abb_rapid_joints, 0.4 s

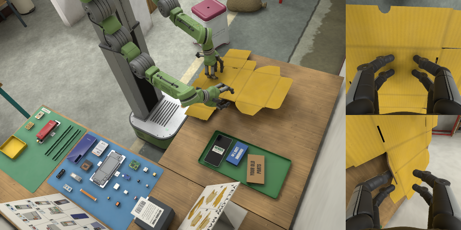R joints 14 20 26 50 81 -100 -60, 669 -142 100, 36 70 -61, 6 64 77, 42, tips 18 -30 147, 18 28 146, -18 28 146, -18 -28 146. L joints -23 -20 83 28 24 -95 -39, 515 37 19, 21 0 -98, 0 100 0, 39, tips 19 28 147, 18 -27 147, -18 -28 146, -18 28 146. Torso joints 767. Base. Camera 1039 -877 1128, -43 41 -80, 83 53 -17
T_ROB_R: MoveAbsJ [13.5,20.1,26.4,50.0,81.5,-100.0,-59.5], vmax, fine, tool0;
T_ROB_R: g_MoveTo 41.5;
T_ROB_R: Set_thumb [18.4,-29.6,146.7];
T_ROB_R: Set_index [18.4,27.9,146.4];
T_ROB_R: Set_middle [-18.4,28.1,146.4];
T_ROB_R: Set_ring [-18.4,-27.8,146.3];
T_ROB_L: MoveAbsJ [-22.6,-20.2,82.7,27.9,23.9,-94.5,-38.7], vmax, fine, tool0;
T_ROB_L: g_MoveTo 38.9;
T_ROB_L: Set_thumb [18.5,27.8,146.8];
T_ROB_L: Set_index [18.4,-27.1,146.6];
T_ROB_L: Set_middle [-18.4,-28.0,146.4];
T_ROB_L: Set_ring [-18.4,27.7,146.5];
Set_torso [766.7];
Set_base [0.0,0.0,0.0];

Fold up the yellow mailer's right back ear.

T_ROB_R: MoveAbsJ [8.0,25.5,24.1,44.1,78.4,-97.9,-54.4], vmax, fine, tool0;
T_ROB_R: g_MoveTo 38.7;
T_ROB_R: Set_thumb [18.4,-27.1,146.7];
T_ROB_R: Set_index [18.4,28.0,146.4];
T_ROB_R: Set_middle [-18.4,28.3,146.4];
T_ROB_R: Set_ring [-18.4,-28.4,146.4];
T_ROB_L: MoveAbsJ [-21.0,-11.1,78.9,20.6,29.3,-100.3,-38.1], vmax, fine, tool0;
T_ROB_L: g_MoveTo 43.2;
T_ROB_L: Set_thumb [18.4,28.0,147.0];
T_ROB_L: Set_index [18.4,-30.1,147.6];
T_ROB_L: Set_middle [-18.4,-28.1,145.8];
T_ROB_L: Set_ring [-18.4,29.7,147.4];
Set_base [0.0,-0.1,0.0];
